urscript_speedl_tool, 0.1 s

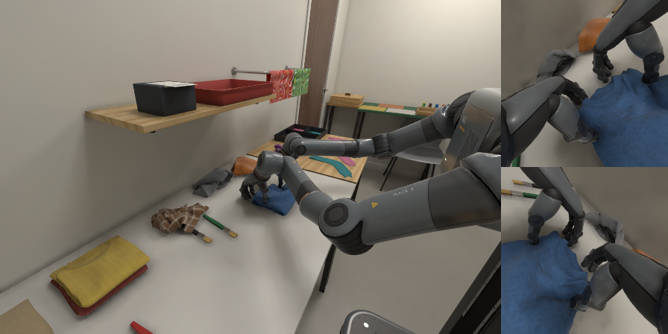R 101 512 870, 6 99 -14, -99 7 9, 64, tips 17 7 123, 27 87 125, 6 87 124, -16 87 121. L 40 511 774, 16 99 1, 69 -10 -72, 64, tips 17 -6 124, 27 -87 125, 6 -87 125, -16 -87 121. Base. Camera 1317, 1 43 90, 100 -2 0

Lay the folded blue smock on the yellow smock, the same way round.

speedl(in_tool([-0.001, 0.001, 0.010, 0.00, 0.00, 0.00]), a=5) # right
rq_move(84) # right
set_thumb([0.000, 0.000, 0.000]) # right
set_index([0.000, 0.000, 0.000]) # right
set_middle([0.000, 0.000, 0.000]) # right
set_ring([0.000, 0.000, 0.000]) # right
speedl(in_tool([0.000, -0.001, 0.011, 0.00, 0.00, 0.00]), a=5) # left
rq_move(84) # left
set_thumb([0.000, 0.000, 0.000]) # left
set_index([0.000, 0.000, 0.000]) # left
set_middle([0.000, 0.000, 0.000]) # left
set_ring([0.000, 0.000, 0.000]) # left
set_base([0.000, 0.000, 0.00])
